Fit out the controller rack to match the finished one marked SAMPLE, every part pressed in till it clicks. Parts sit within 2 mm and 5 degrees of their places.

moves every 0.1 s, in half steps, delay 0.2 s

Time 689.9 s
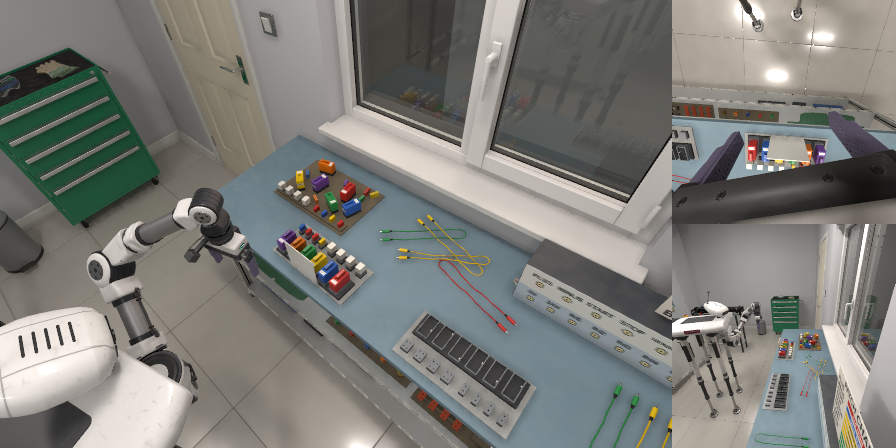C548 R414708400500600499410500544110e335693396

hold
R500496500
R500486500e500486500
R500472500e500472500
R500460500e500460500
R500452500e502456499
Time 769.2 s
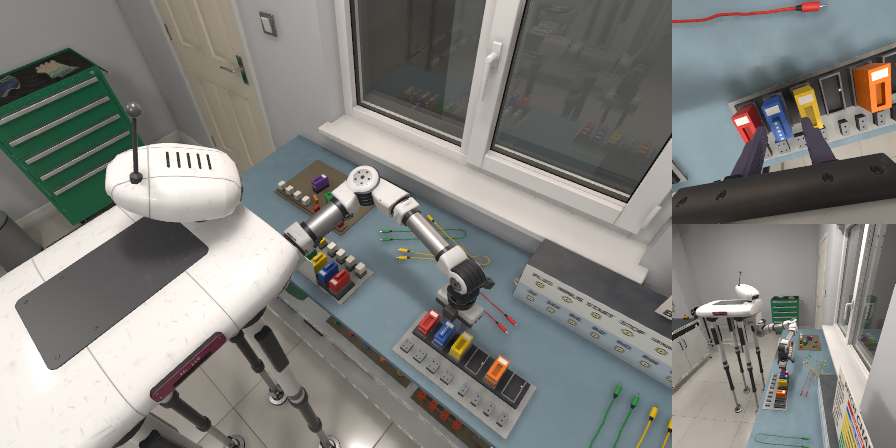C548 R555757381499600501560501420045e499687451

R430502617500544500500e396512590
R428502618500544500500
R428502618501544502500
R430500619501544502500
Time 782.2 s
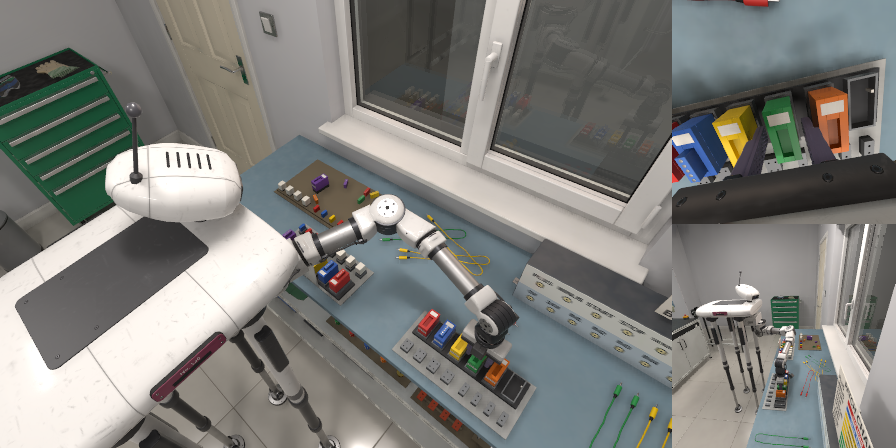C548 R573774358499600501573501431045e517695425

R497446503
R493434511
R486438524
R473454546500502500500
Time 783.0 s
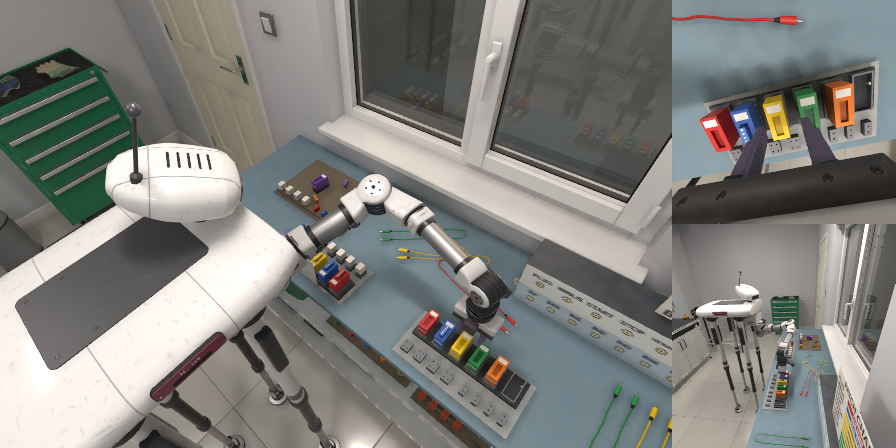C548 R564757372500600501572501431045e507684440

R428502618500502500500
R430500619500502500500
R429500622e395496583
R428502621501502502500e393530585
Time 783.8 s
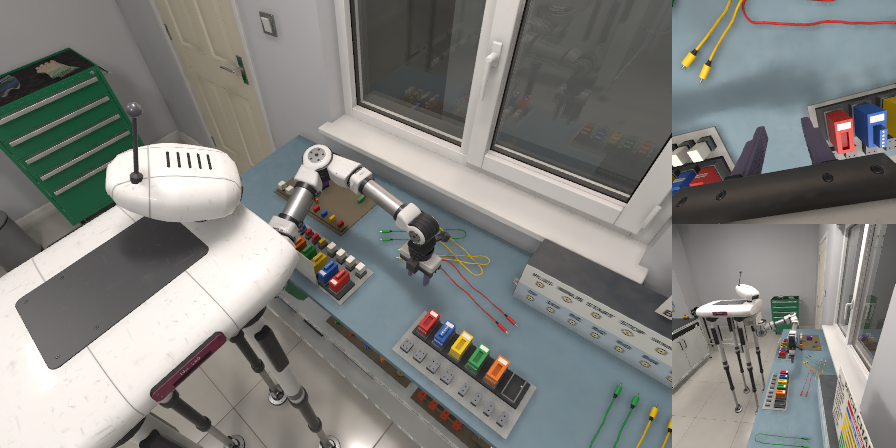C548 R535757420500600501570501428045e464686475

R430502619
R430500619500502500500
R430500619500502500500
R431500621
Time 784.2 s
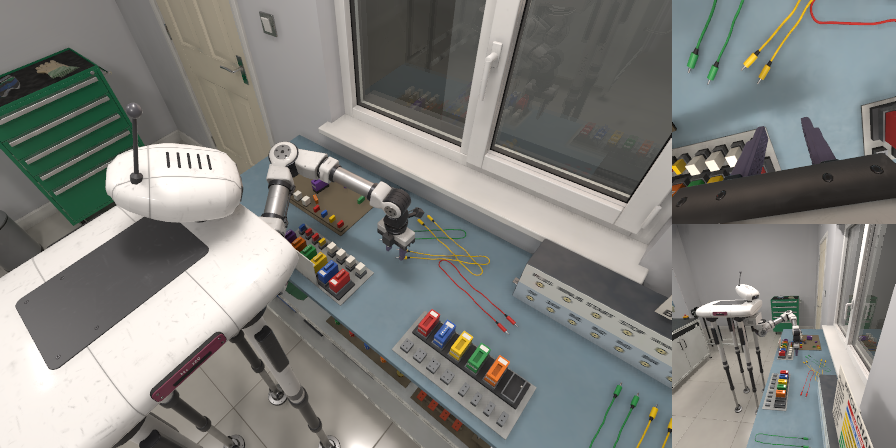C548 R520757445500600501569501427045e438687481

R433500620501502502500
R431500621501504502500
R430500619e415516487
R430500619e425520487
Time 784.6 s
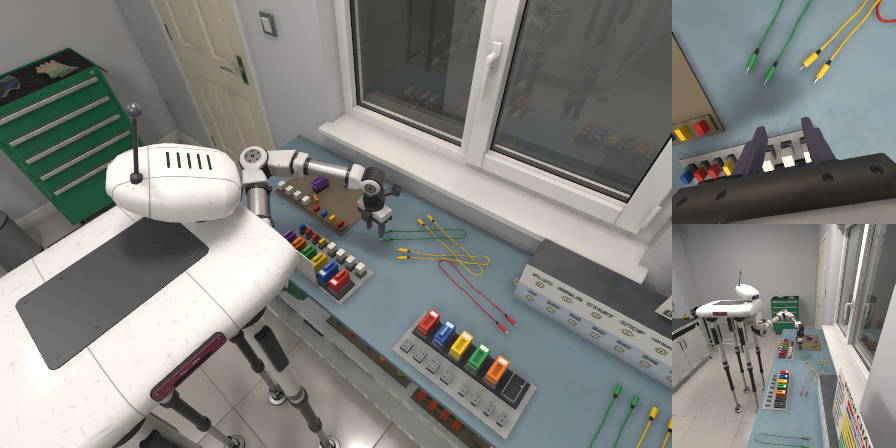C548 R505757470500600500567500426045e416689480

R431500621500502500500
R431500621
R430500619501502502500
R430500619
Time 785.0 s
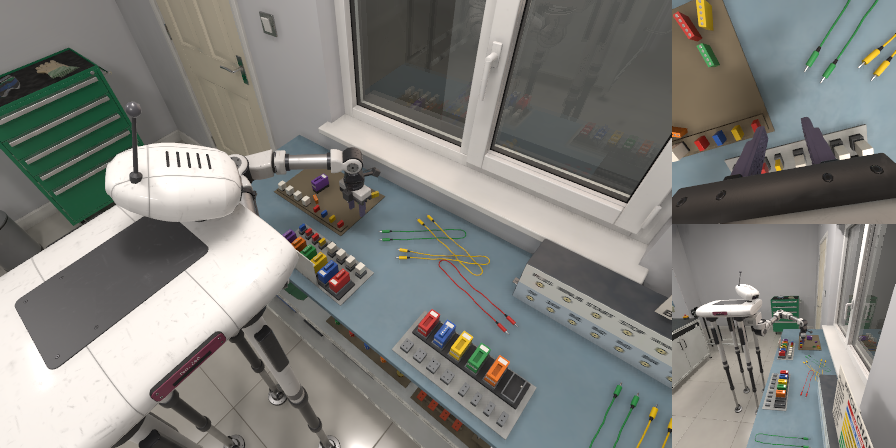C548 R490757494500600499566500425045e402693477

R428502621501502502500
R429506622
R431512621502502499500
R433522620502504499500
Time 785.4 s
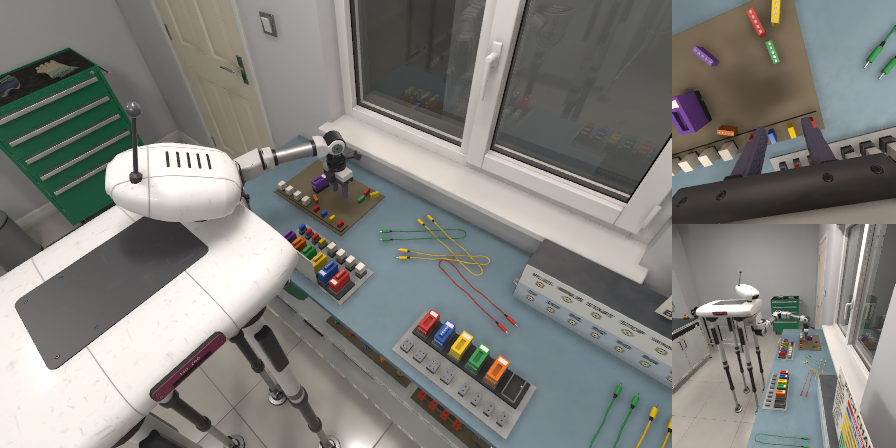C548 R475757519499600499565500424045e397695475

R434532616
R443536604
R452534586
R467528561
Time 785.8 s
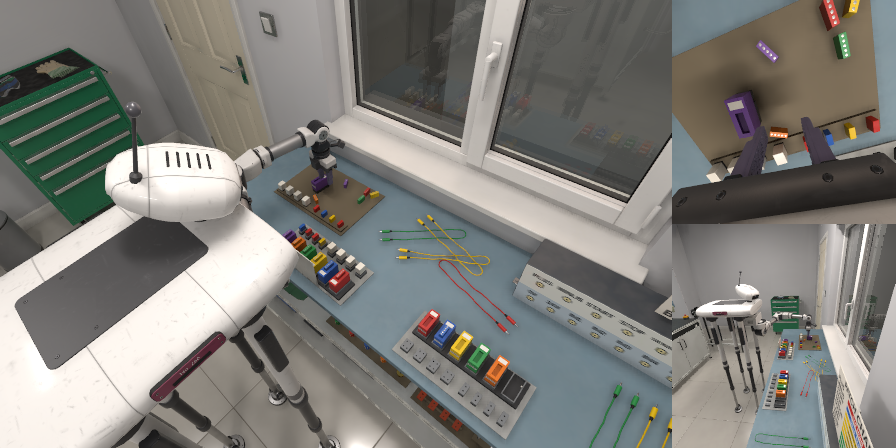C548 R461763542500600499564499423045e399700477

R480518539503502500500
R494510521
R498504510
hold
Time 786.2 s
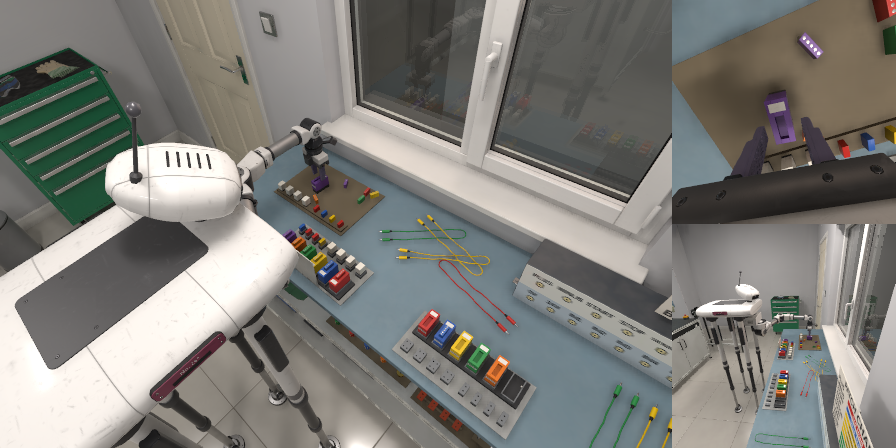C548 R456767551500600500563500422045e403704479

hold
R500500500
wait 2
R500504500
R500506497
R500512497
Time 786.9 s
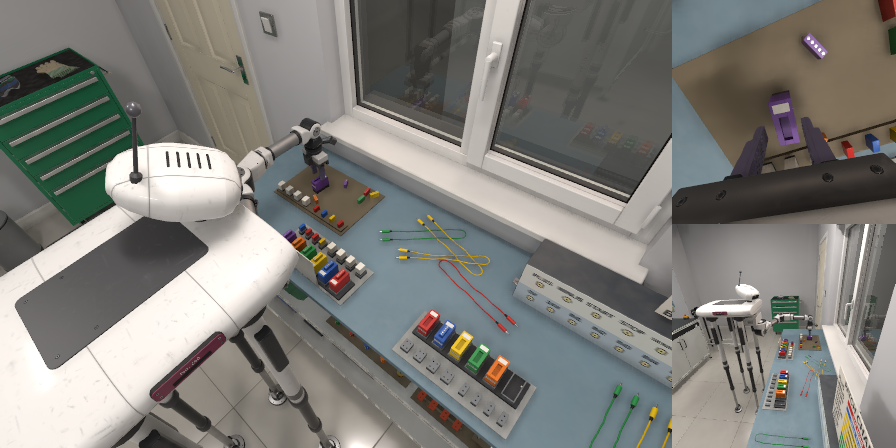C548 R456768552500600500563500422045e403704479

R500516500
R500526500
R500534500
R500532500
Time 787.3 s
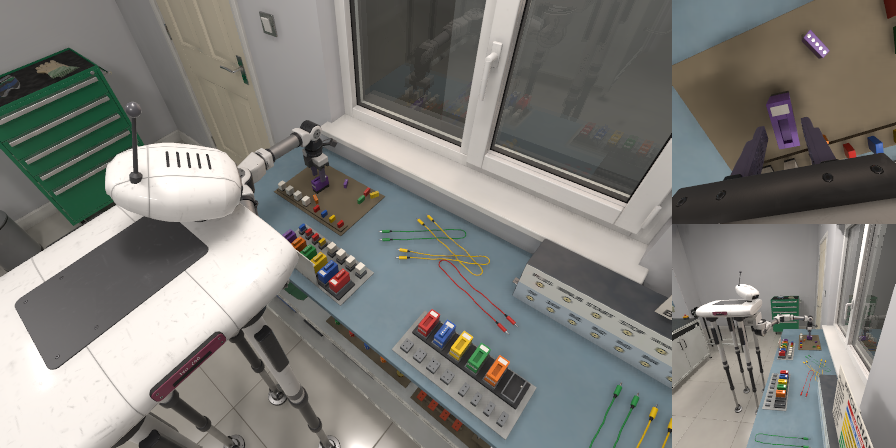C548 R456771552500600500563500422045e403705479

R500524500
R500514500500498500500
R500508500
hold
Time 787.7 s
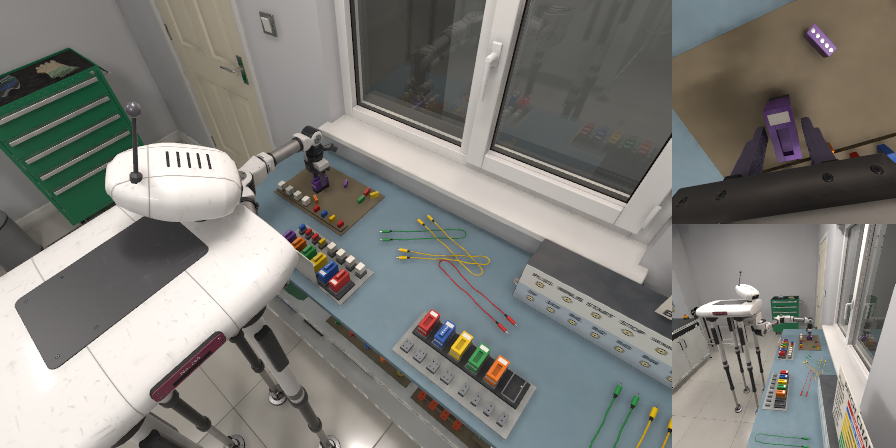C548 R456777551500600500564500423045e403708479

hold
hold
R500500500500500500460
R500500500500500500460
R500500500500500500460
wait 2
R500500500500500500467
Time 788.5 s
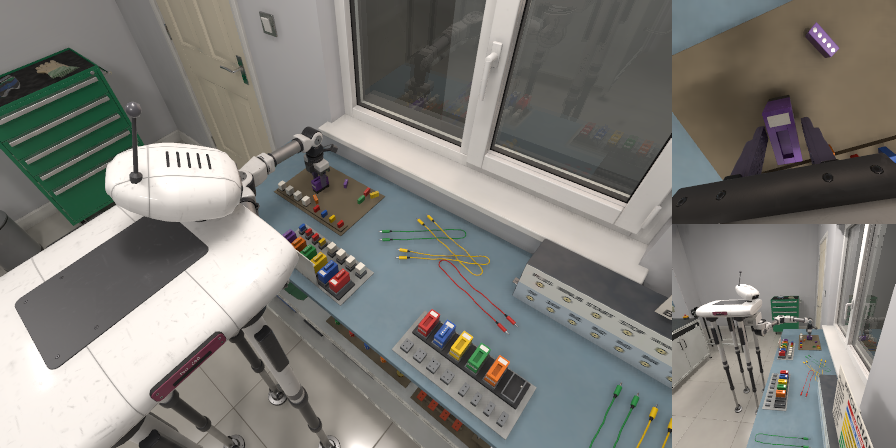C548 R456777551500600500564500423040e403708479

hold
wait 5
R500494500
R500484500
R502462496
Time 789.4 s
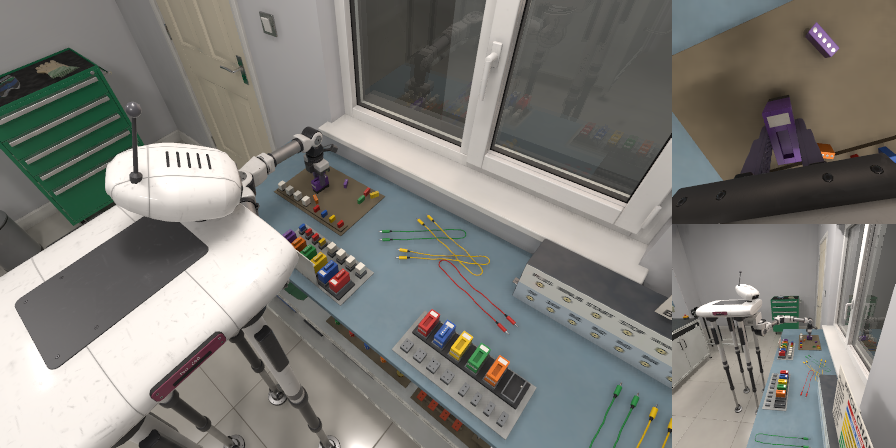C548 R456777551500600500564500423030e403708479

R505440491
R517420473
R529412453
R544416428
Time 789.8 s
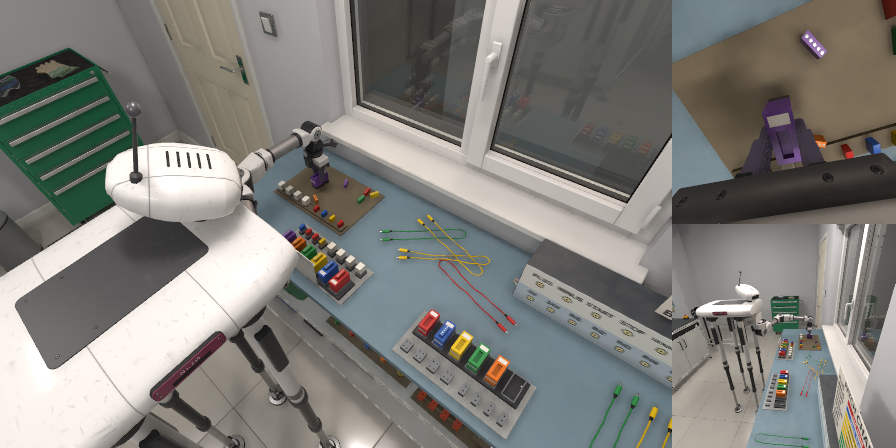C548 R457766549500600500564500423030e401702478

R557428409
R568452393497498500500e488472489
R573472384
R575488380
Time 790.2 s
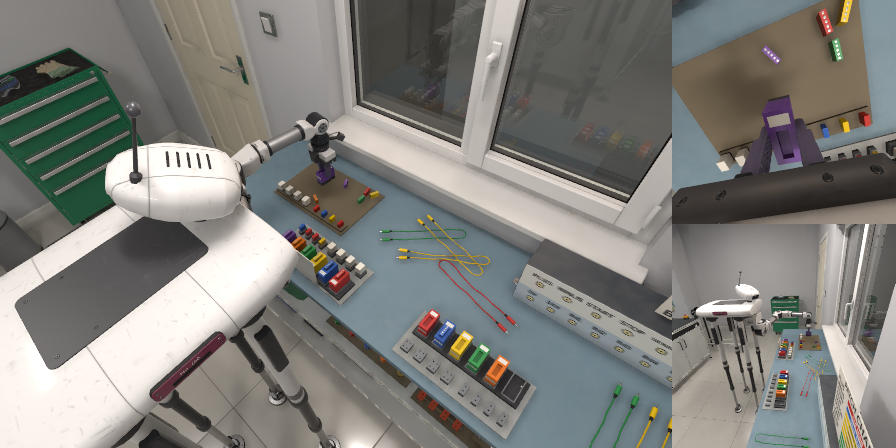C548 R468751532500600500564501423030e398693475

R576496378500498500500
R578500377
R578500377499498498500
R576500378497498500500
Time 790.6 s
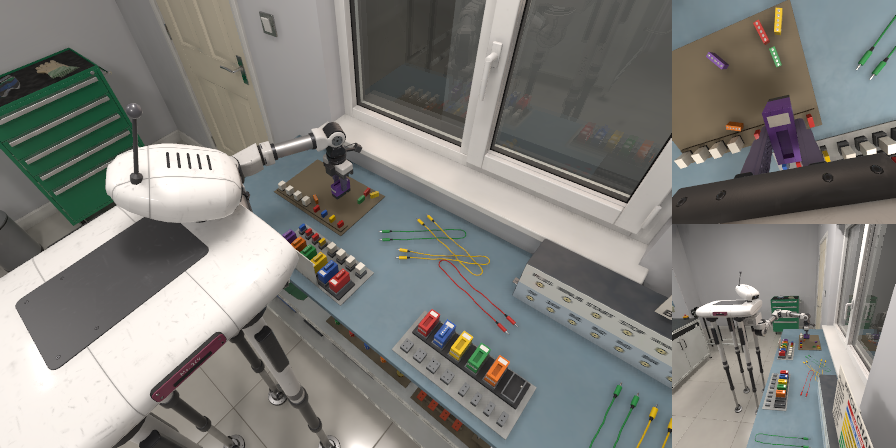C548 R484749508499600501565501424030e400689475

R576502378497498500500
R576502378
R576500378499498498500
R575500380
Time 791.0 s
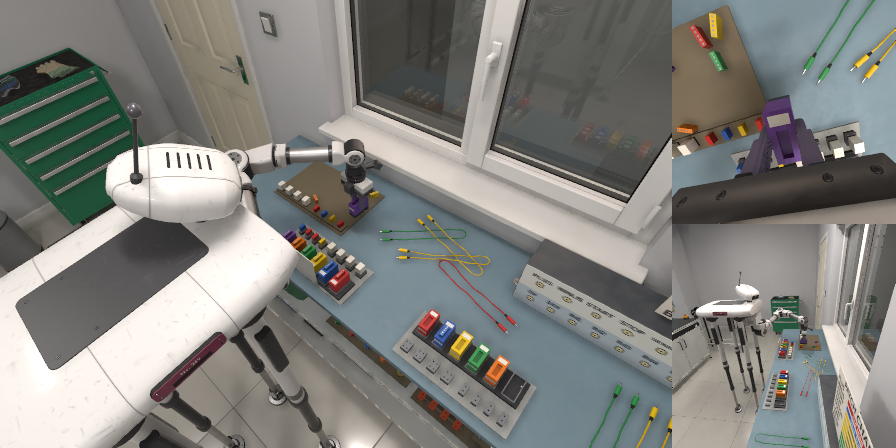C548 R500749483499600500566501425030e410686477

R576500381500498500500e593490512
R575500380498498501500
R575500380
R573500381499498498500
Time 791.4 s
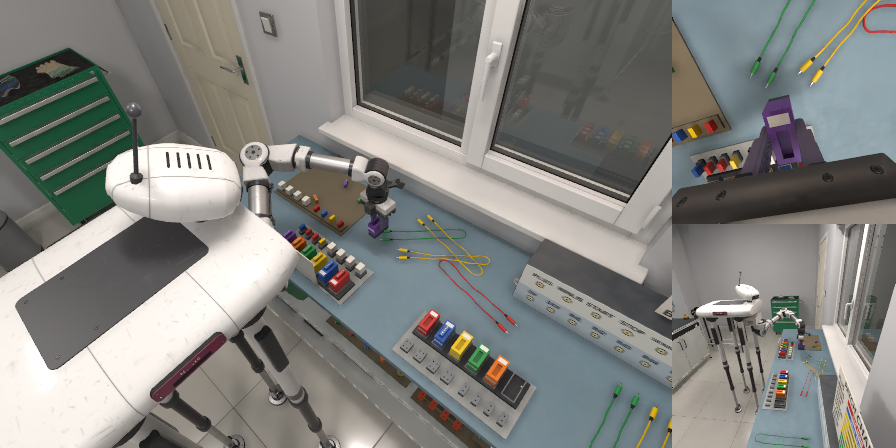C548 R516749458499600500567501426030e429683480

R576498381
R576498381500498500500e623504480
R576498381500498500500e627528476
R574500382499496498500e624526466
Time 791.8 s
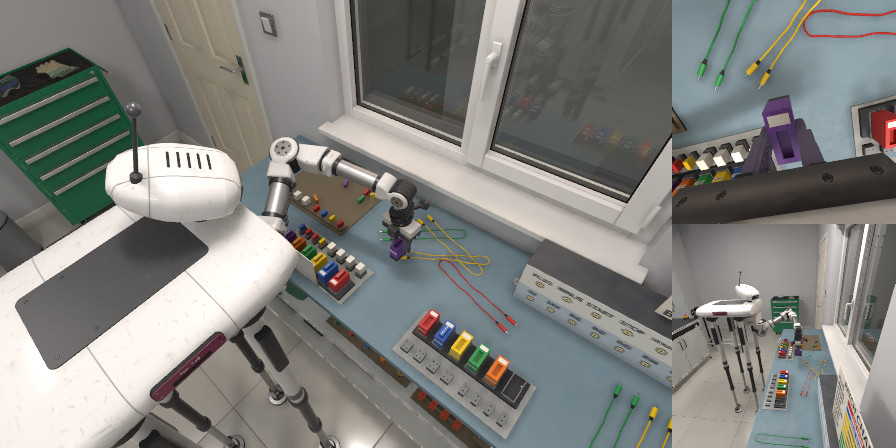C548 R532749434499600501568501427030e453681477

R573500381e622512450
R575498380
R575500380500498500500
R576498381
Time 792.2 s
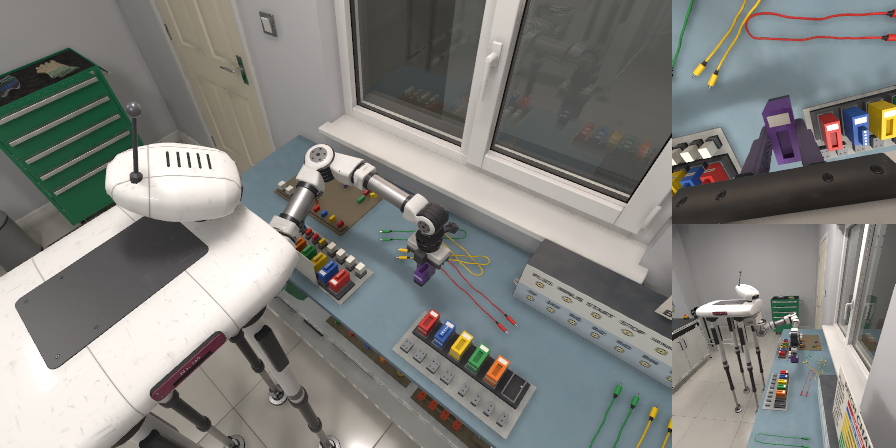C548 R547749409499600500570501428030e479684467

R576498381
R576498381499498498500
R576498381
R577500383
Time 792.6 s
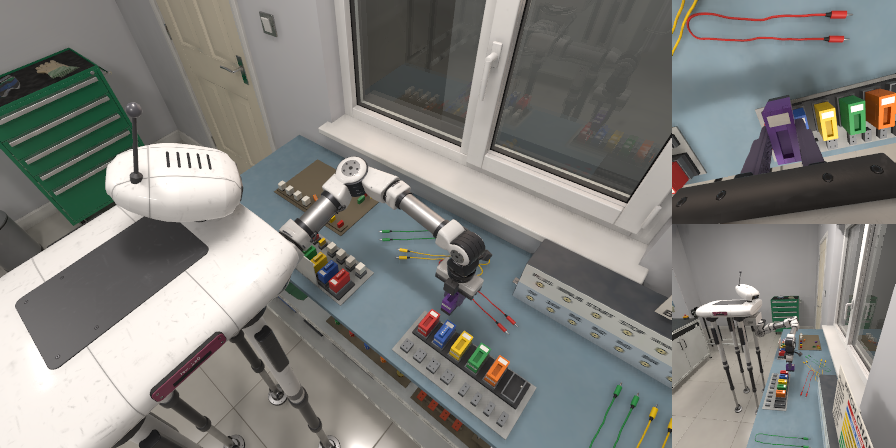C548 R563749384498600501571502429030e501685448

R577500383499498498500
R576502384
R572504386500498497500
R567520399
